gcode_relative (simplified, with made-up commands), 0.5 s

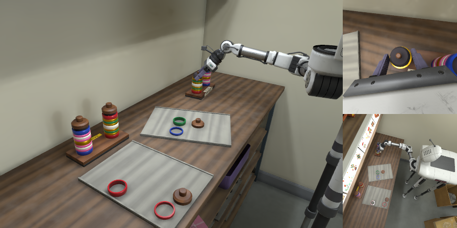R 846 -262 117, 58 28 -77, 43 -91 -1, 59. Base. Camera 241 943 588, 48 -74 -47, -83 -55 3

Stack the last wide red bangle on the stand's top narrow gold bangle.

G91 G1 X-0.3 Y1.4 Z26.7 A0.0 B0.0 C0.0 S74.1
